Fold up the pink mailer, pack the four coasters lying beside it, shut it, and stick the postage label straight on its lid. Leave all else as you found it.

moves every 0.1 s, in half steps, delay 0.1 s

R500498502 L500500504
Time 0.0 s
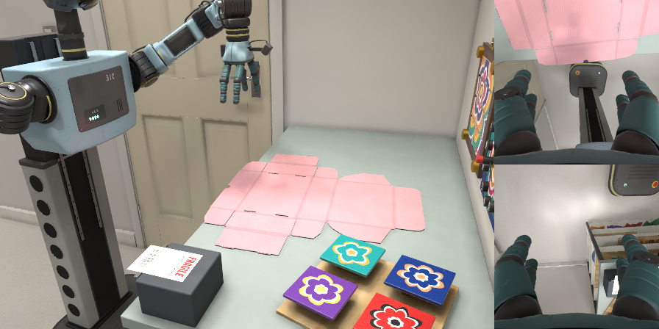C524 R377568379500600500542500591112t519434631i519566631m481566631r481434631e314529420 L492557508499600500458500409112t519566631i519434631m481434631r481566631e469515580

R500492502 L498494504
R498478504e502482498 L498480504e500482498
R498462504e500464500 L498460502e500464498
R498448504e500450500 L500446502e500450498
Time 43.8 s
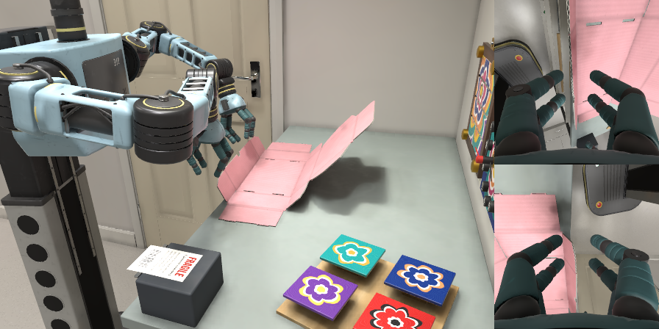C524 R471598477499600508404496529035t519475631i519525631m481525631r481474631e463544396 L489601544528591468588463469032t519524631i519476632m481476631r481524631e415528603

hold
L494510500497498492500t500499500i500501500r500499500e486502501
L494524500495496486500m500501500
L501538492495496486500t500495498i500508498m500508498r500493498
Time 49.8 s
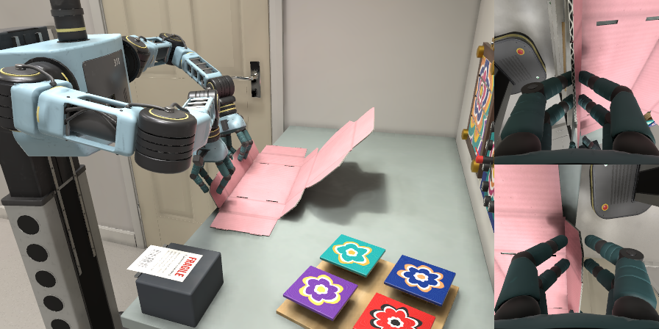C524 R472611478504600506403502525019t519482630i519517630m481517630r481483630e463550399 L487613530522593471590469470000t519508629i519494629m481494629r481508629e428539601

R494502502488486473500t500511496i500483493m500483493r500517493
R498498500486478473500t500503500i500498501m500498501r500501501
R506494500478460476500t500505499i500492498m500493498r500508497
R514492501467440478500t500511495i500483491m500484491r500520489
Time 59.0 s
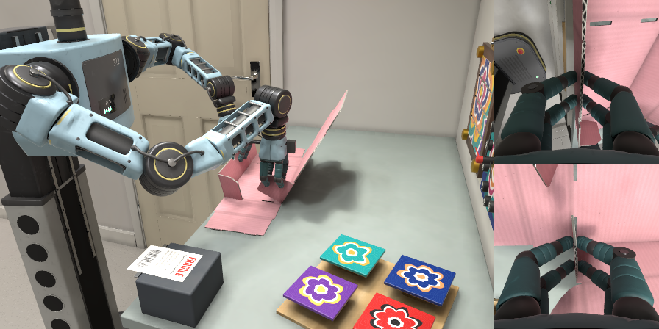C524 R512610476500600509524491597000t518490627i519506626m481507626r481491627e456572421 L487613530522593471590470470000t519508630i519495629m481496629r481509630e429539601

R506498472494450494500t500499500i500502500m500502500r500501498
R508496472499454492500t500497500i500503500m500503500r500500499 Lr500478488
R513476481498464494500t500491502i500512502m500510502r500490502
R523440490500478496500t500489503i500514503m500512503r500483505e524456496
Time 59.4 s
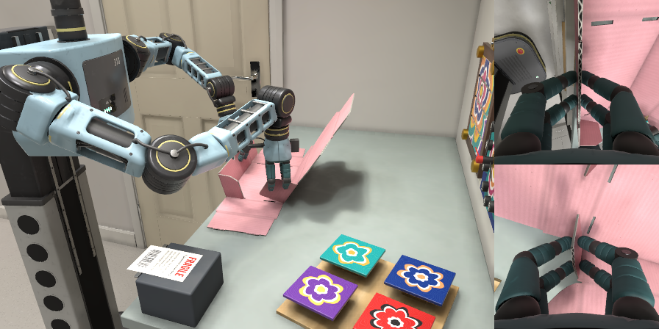C524 R513609472501600504494496600005t518488626i519509627m481511627r481491625e458569417 L487613530522593470590469470000t519508630i519495629m481496629r481509630e428538601

R518416497498480496500t500488503i500514503m500513503r500483505e528444498
R500416498496470494500t500492503i500510502r500489504e525448488
R470434492493452489500t500494502i500507501m500507502r500494502e517456461
R441456484489432487500m500504501r500497501e511454431
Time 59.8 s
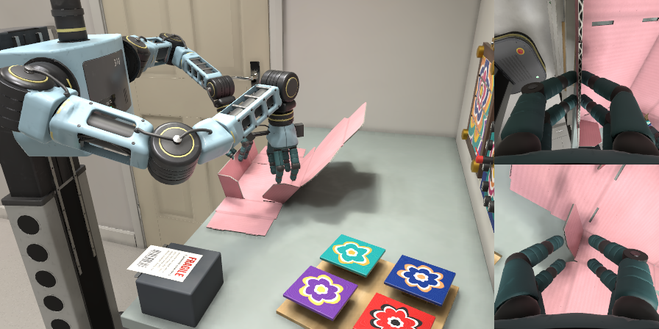C524 R516599471503600504479497598033t518475630i519524630m481524630r481475630e462562416 L487613530522593470590469470000t519508630i519495629m481496629r481509630e428539601

R419474478485416485500t500498500i500503500m500503500r500497500e502458414
R407484476483408485500m500502500r500498500e496460414
R403488475483406485500t500498500i500502500m500502500r500498500e492460419
R403490475483406487500
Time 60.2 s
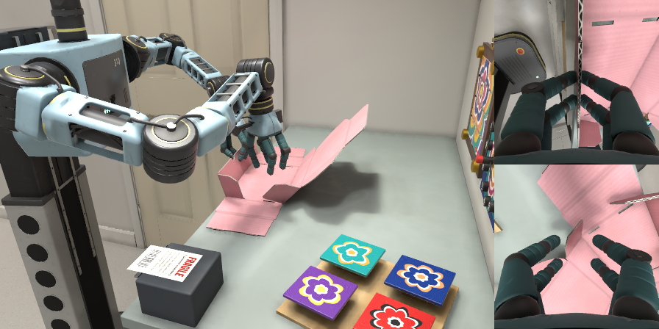C524 R506592468513599499440508580040t518472631i519528631m481528631r481472631e463555403 L487613530522593470590469470000t519508630i519495629m481496629r481509630e428539601

R404490473483406487500i500502500
R404488473483404485500 Lm500518489r500478488
R419490478487420487500
R449494486490450493500
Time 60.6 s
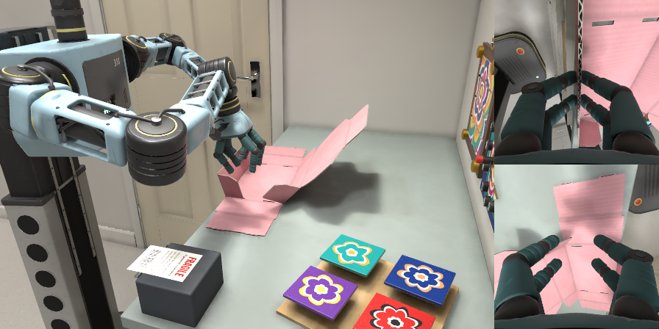C524 R491591464523597499409521536043t518470631i519530631m481529631r481471631e460551391 L487613530522593470590469470000t519508630i519495629m481496629r481509630e428539601

Rm500501500
R492498497
hold
hold
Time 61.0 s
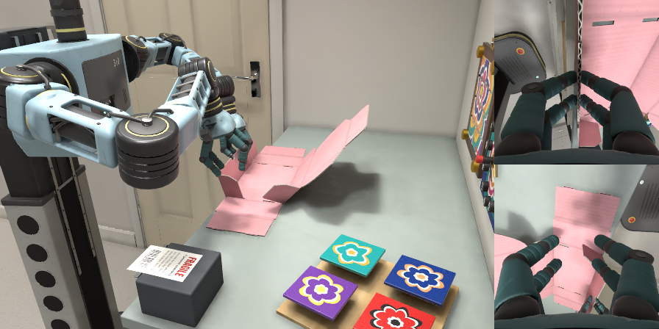C524 R485590462526597500404525514044t518470631i519530631m481530631r481471631e459550388 L487613530522593470590469470000t519508630i519495629m481496629r481509630e428539601

R489522511492482495500 L510486497
R480544523485466489500 L524476496
R476560532479452485500 L536468495500502500500
R473564536477450484500 L541466493
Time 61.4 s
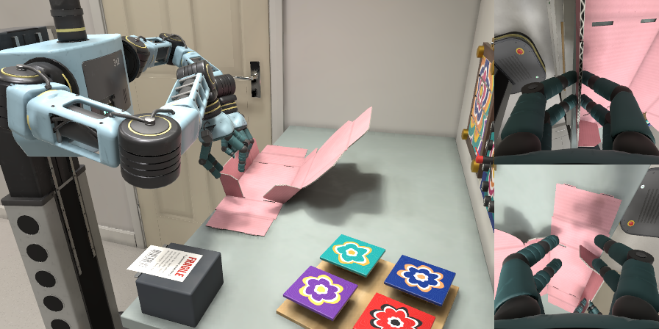C524 R484593464528596499404528506044t518470631i519530631m481530631r481471631e459550389 L489612530522593471590469470000t519508630i519495629m481495629r481509630e429539601

R473566536475448484500 L541464493
R476566532477452482500 L537466493502502498500
R481562515486470477500 L526476494
R488558497494492472500 Li500518490r500479488
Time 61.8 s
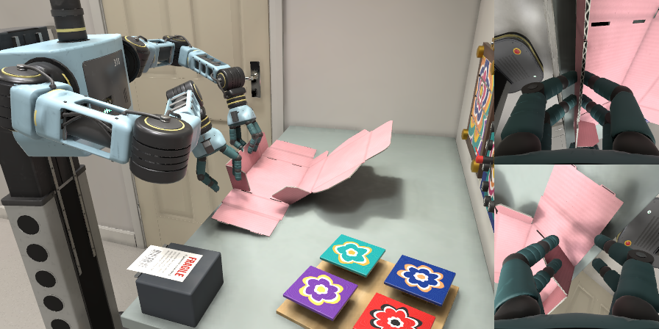C524 R480604470538593495410535474044t518470631i519530631m481530631r481471631e462552396 L496606529521593470590470469000t519509630i519495629m481495629r481508630e433540600

R493554485502506468500
R497550480504512468500e498510504
R505542480506512470500e502498504
R517532479504510476500e504490502 L498498500
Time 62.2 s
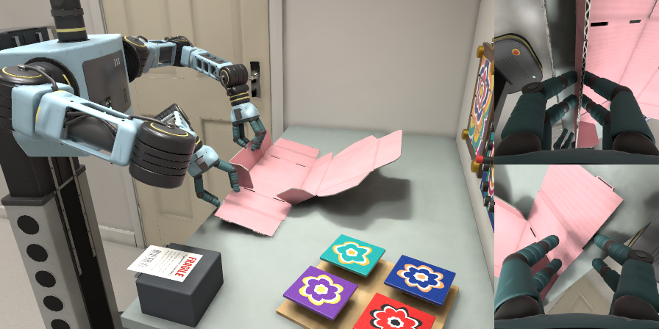C524 R479613469553585494418549471044t518470631i519530631m481530631r481471631e461556398 L498605528521593470590469468000t519509630i519495629m481495629r481508630e435541600

R530518478503508484500e500490494
R542508479501504490500
R548500477501502492500
R548498479
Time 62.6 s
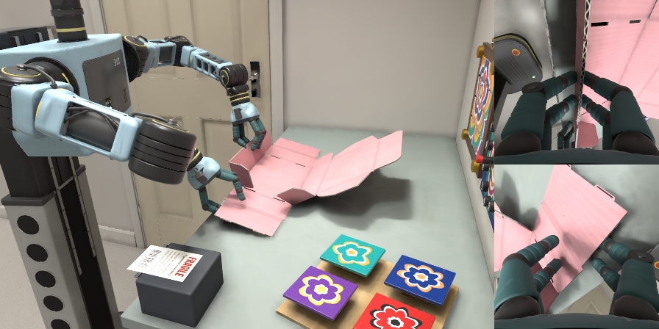C524 R484617466562578493423559476044t518470631i519530631m481530631r481471631e461554397 L498605528521593470590469468000t519509630i519495629m481495629r481508630e434540600

R535498484500502496500
hold
hold
Rm500501501
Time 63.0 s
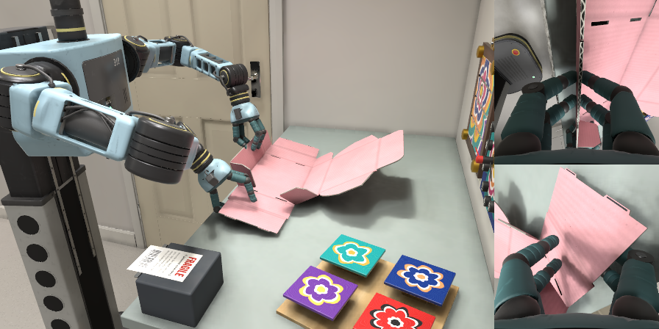C524 R490617463563577492424561477044t518470631i519531631m481530631r481471631e461553395 L498605528522593470590469468000t519509630i519495629m481495629r481508630e434540600

Ri500499501
hold
R500492504492490501500 L498504498
R503476512478470502500 L498516498
R504462522464454503500i500499500m500499500 L498526498
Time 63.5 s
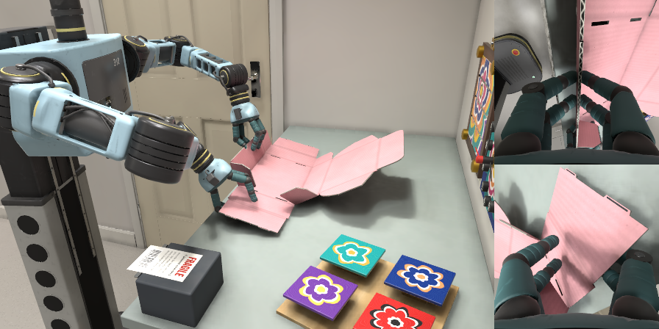C524 R491617463564577492424560476044t518470631i519530632m481530631r481471631e461552395 L498605528522593471590469468000t519509630i519495629m481495629r481508630e434540600

R504456530458448505500 L498532498
R504456534458448505500t500501500i500498499 L496532498
R503456536458450505500 L496532498
R505458540460452505500t500502500i500495499m500496499r500503500 L496526500
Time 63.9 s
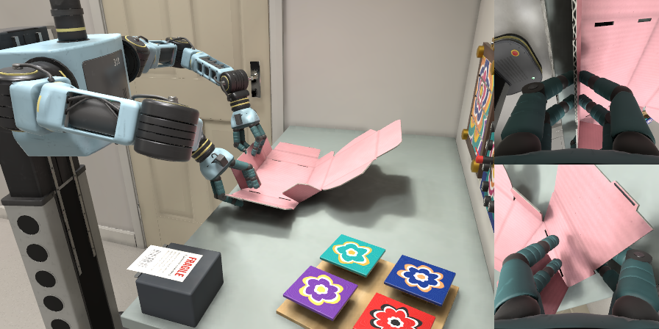C524 R492611468564577493434550444044t518470631i519530632m481530632r481471631e464545400 L498610528522593470590469468000t519509630i519495629m481495629r481508629e435542599

R507460545462454505500t500506499i500490498m500490498r500509499 L498516500
R508464551464456505500t500510498i500484497m500484496r500515497
R510470555466456506500t500511497i500481495m500481495r500517495 L498502498
R512474557466458504500t500498501i500502501m500502501r500496501
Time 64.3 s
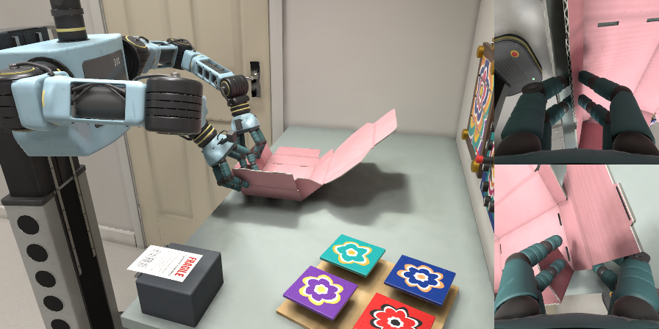C524 R493604475564577492452532419031t518476630i519523630m481523630r481479630e466537408 L498613529522593470590469468000t519508630i519494630m481495629r481508629e435543599

R514480559466458504500i500509502m500508502r500489503 Li500520488m500519489
R516488559466458504500t500496502i500511503m500508502r500487504
R516496561466458504500i500506502m500503501r500491503
R516504559466456504500t500502499i500496499m500495499r500502500
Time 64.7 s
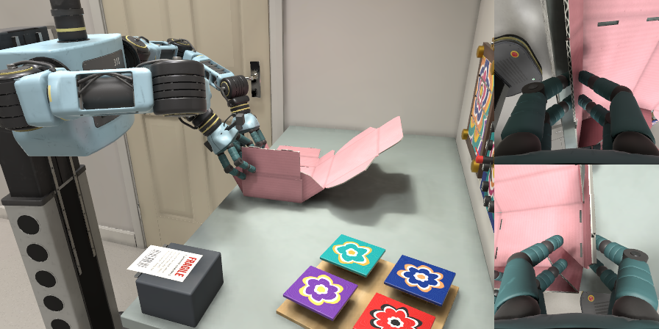C524 R496601485563577492473512405034t518476631i519525631m481526631r481477630e467533418 L498613529522593470590469468000t519508629i519494630m481494629r481508629e436543599

R514514559464454503500t500507498i500486496m500485496r500512497
R511516549468460504500t500512496i500477493m500477493r500521493
R508512533478470502500t500512496i500479492m500477492r500519492
R496500502500498500500t500506498i500487495m500483494r500511496
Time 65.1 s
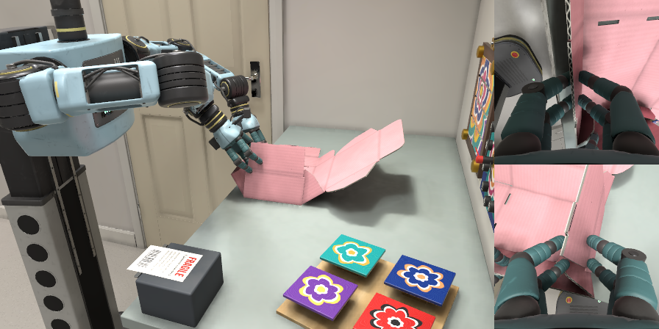C524 R499603495564577491497491400019t518483629i519517629m481521630r481486629e466532429 L498613529522593471590469468000t519508629i519494630m481494629r481508629e436543599

R483486463530530496500t500496501i500501500m500492497r500496501
R471482430551558493500t500485504i500515504m500505501r500480506
R462490409561570492500t500483504i500520505m500512502r500476506
R454504411554568498500t500487502i500519504m500515502r500479504
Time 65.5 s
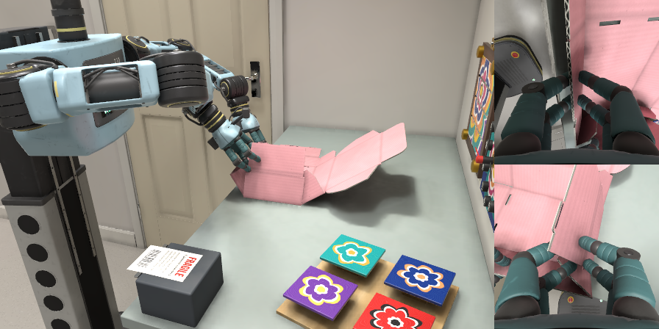C524 R497601492564577493488500401014t518483629i519513628m481517629r481489627e467532424 L498613529522593471590469468000t519508629i519494630m481494630r481507629e436543599

R443514432543556509500i500510502m500512501r500484502
R431518457531540522500i500504500m500506500r500489501e497522450
R423520477522528532500m500501500r500492500e497524464 Le502498500
R433518487514518531500m500498500 Lm500520488r500481490
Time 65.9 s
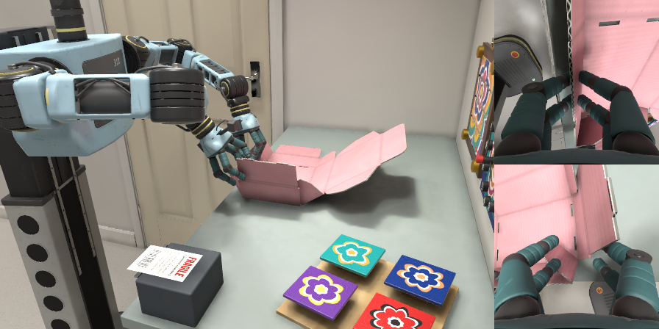C524 R489603480559581493457524413044t518470631i519530631m481532631r481468631e467536411 L498613528522593471590469468000t519508629i519494630m481494630r481507629e436543599

R455510491r500498500
Rr500501500
Rr500502500
Rr500503500
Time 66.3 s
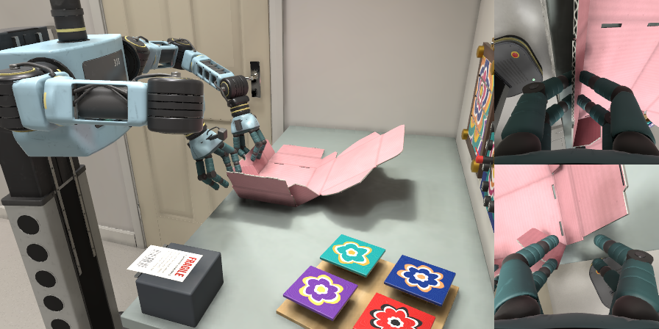C524 R480605478547588494447523418044t518470631i519530631m481531631r481464631e467538408 L498613528522593471589469468000t519509630i519495629m481493630r481506629e436542599

Rr500503500
Rr500503500
hold
Lt500490495i500518488m500522487r500483490
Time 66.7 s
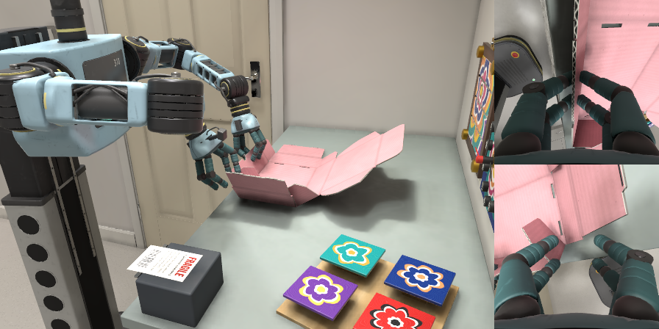C524 R480605478547588494447523418044t518470631i519530631m481530631r481469631e467538408 L498613528522593471589469468000t519509630i519495629m481493630r481506629e436542599

Rr500500501
hold
hold
R498498500502504500500t500501500i500499500m500499500r500499500
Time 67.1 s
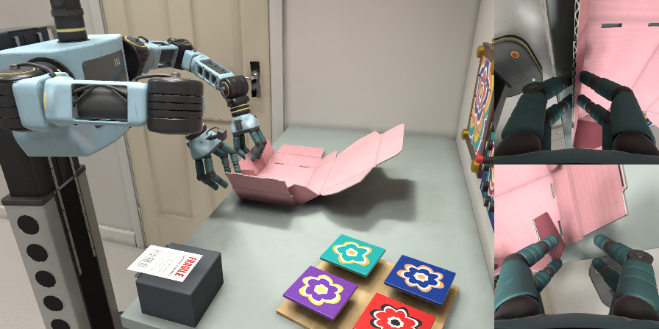C524 R480605478547588494447523418044t518470631i519530631m481530631r481471631e467538408 L498613528522593471589469468000t518509629i519495629m481493630r481507629e436542599

R494486502514522503500r500499500
R490472501526542508500r500502500
R488460503533556510500t500504499i500494499m500493499r500507499
R488456503537562511500t500508498i500488497m500487497r500513497
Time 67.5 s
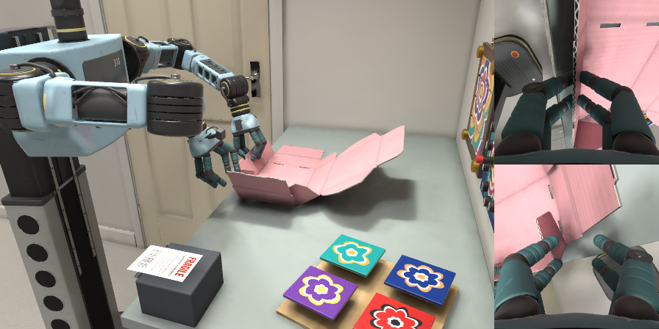C524 R479604479544589495439527426043t518470631i519529631m481530631r481472631e466539407 L498613528522593470590469468000t518509629i519495629m481494630r481507629e436542599

R486456503537564511500t500512497i500481495m500480494r500519494
R486458505537566511500t500501501i500499501m500498500r500501500
R489462507537564511500t500496502i500507502m500507502r500491502
R493468514535562508500t500495502i500509503m500510503r500489503
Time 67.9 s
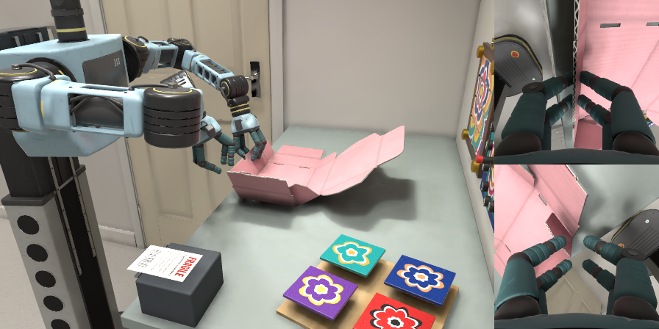C524 R477596480538593500415535460020t518480629i519516628m481515628r481486628e466542404 L498613528521593470590469468000t518509629i519495629m481494630r481507629e436542599

R500478526534558508500
R509492541530554506500m500502501
R522512564526548504500
R532530580522542502500t500501500i500499500m500499500r500501500
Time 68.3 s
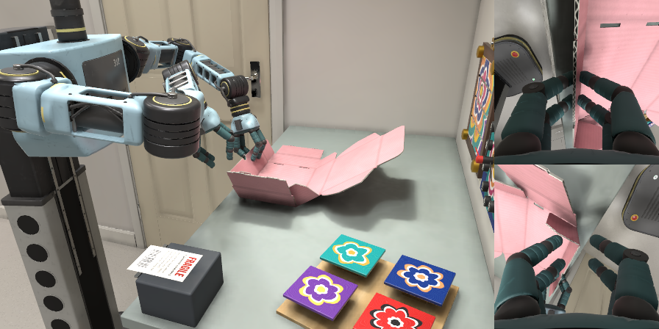C524 R477592484534594506406534498034t518475631i519524631m481525631r481476631e465546405 L498613528522593470590469468000t518509629i519495629m481494629r481507629e436542599

R540540593520538501500i500499500m500499500r500500501
R540544591518534499500i500499500
R527532566514524499500i500501500
Ri500501500
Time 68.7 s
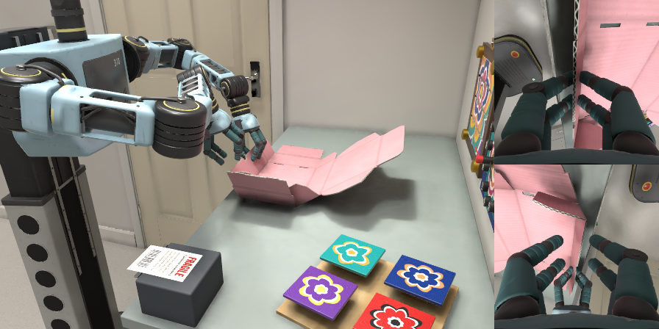C524 R483598498534594509408531524032t518476631i519524631m481524631r481475631e465551417 L498613528521593470590469468000t518509629i519495629m481494629r481507629e436542599

hold
Rr500500499
hold
hold
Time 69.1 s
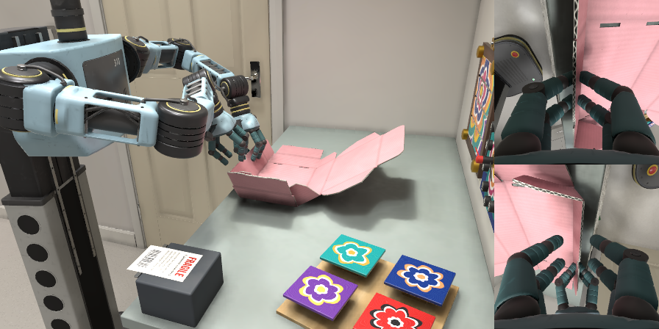C524 R485600503535593510410530531033t518476631i519525631m481524631r481475632e465552421 L498613528522593470590469468000t518509629i519495629m481494629r481507629e436542599

R492504505497504488500
R485510509492506477500i500499500m500499500r500501500
R487522509492506475500t500504499i500494499m500493499r500506499 Lt500490496r500483491
R497530508493506481500t500504500i500496500m500497500r500504500
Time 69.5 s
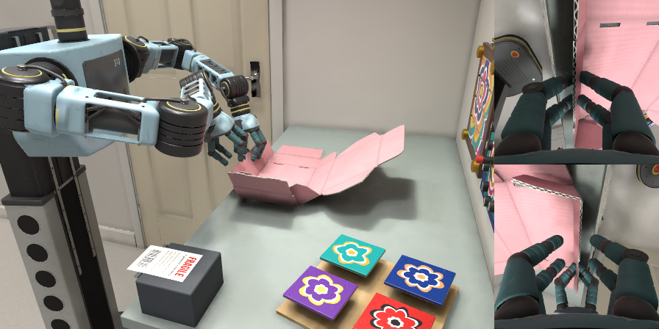C524 R484601503540591508412536531033t518476631i519525631m481524631r481476631e465552423 L498613528521593470590469468000t518509629i519495629m481494629r481507629e436542599

R510540503497504490500t500504499i500493498m500493498r500506498
R518546501t500503501i500497501m500498501r500503501
R524550500t500503499i500494498m500494498r500505499
R524548500t500501501i500500501m500500501r500500501
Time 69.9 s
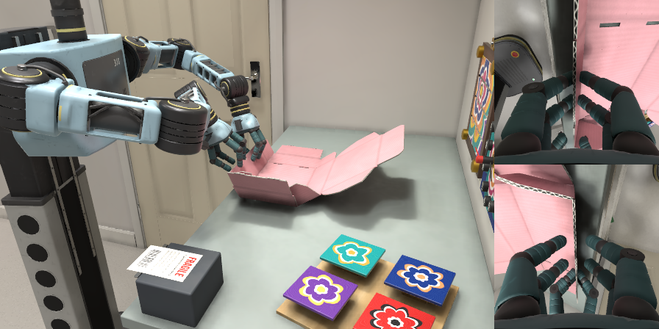C524 R486607505547588504416544532022t518480630i519519630m481518630r481481630e464553426 L498613528522593470590469468000t518509629i519495629m481494629r481507629e436542599

R516536499t500505499i500493498m500492498r500507498
R508518499t500499501i500502501m500502501r500498501
R502504498500500498500t500499500r500498501
Rt500499500i500502501m500502501r500498501 L498498498500500500500t500492497i500514492m500517491r500487494
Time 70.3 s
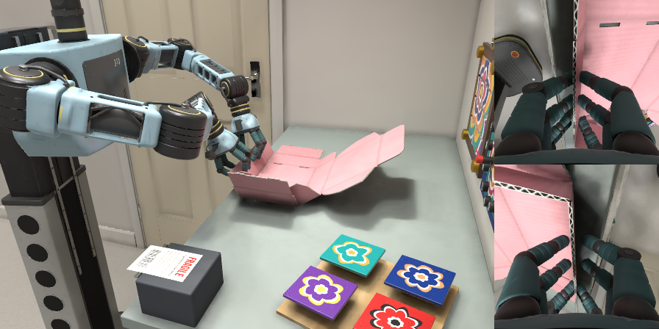C524 R489614505547588504416544532015t518484630i519515630m481514630r481485630e463556427 L498613528522593470590469468000t518509629i519495629m481494629r481507629e436542599

Rt500504499i500495499m500494499r500505499 Lt500497499i500505497m500506497r500495498
Rt500502500i500499500m500499500r500502500 Lt500499500i500501500m500501500r500499500
Rt500504499i500493498m500493498r500508498 Lt500499500i500501500m500501500r500499500
Rt500502501i500499501m500500501r500502501 Lt500501500i500500499m500500499r500501500
